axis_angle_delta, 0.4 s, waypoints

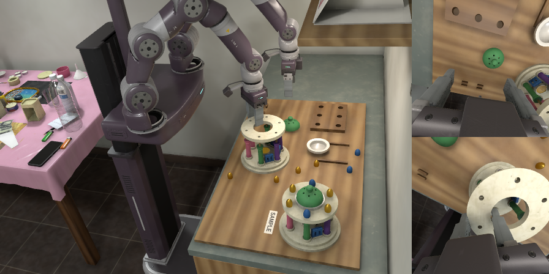R 360 17 155, -1 0 -100, 68 -74 0, 41. L 447 219 170, 0 0 -100, 6 -100 0, 94. Base. Camera 673 -1109 944, -34 74 -58, 94 31 -14

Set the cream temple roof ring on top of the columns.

right position: 0.0 0.0 -0.9; rotation: -0.36 -0.61 0.71 0.6; gripper: 3.6
base: 0.0 0.0 0.0
